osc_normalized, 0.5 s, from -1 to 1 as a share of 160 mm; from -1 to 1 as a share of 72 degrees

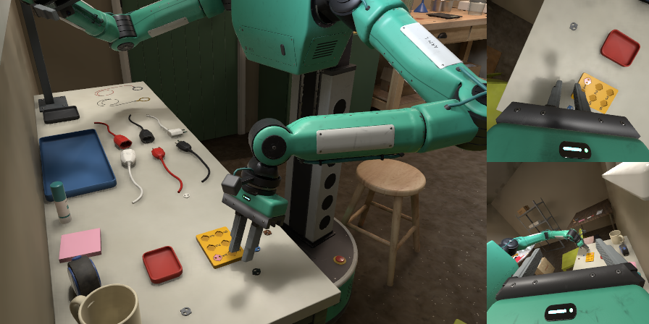R 624 -66 429, -17 98 -7, 94 14 -31, 110. L 563 427 48, 32 3 -95, 10 -99 0, 24. Camera 898 854 527, -55 -69 -48, -79 62 1

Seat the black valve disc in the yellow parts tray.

[0.000, 0.003, 0.000, 0.000, 0.000, 0.000, -1.00, -0.077, 0.127, -0.123, 0.001, 0.001, -0.260, 0.56]
